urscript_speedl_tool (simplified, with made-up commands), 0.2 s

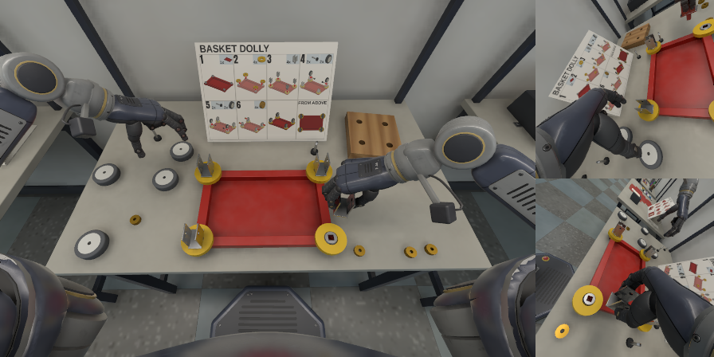R 171 452 225, 0 100 0, -99 0 16, 28, tips 15 26 124, 24 68 125, 6 68 125, -10 43 56, -22 42 51. L -254 406 361, 0 100 0, -82 0 -58, 89, tips 15 5 124, 24 -99 126, 7 -99 126, -10 -40 66, -21 -39 59. Base. Head 0 57. Camera 599, 0 84 54, 100 0 0

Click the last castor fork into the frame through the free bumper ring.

right: speedl(in_tool([0.138, 0.034, 0.056, 0.00, -0.01, -0.53]), a=5)
right: rq_move(221)
right: set_thumb([0.000, 0.000, 0.000])
right: set_index([0.000, 0.000, 0.000])
right: set_middle([0.000, 0.000, 0.000])
right: set_ring([0.000, 0.000, 0.000])
right: set_little([0.000, 0.000, 0.000])
left: speedl(in_tool([0.000, 0.000, 0.000, 0.00, 0.00, 0.00]), a=5)
left: rq_move(19)
left: set_thumb([0.000, 0.000, 0.000])
left: set_index([0.000, 0.000, 0.000])
left: set_middle([0.000, 0.000, 0.000])
left: set_ring([0.000, 0.000, 0.000])
left: set_little([0.000, 0.000, 0.000])
set_base([0.000, 0.000, 0.00])
set_head([0.00, 0.00])
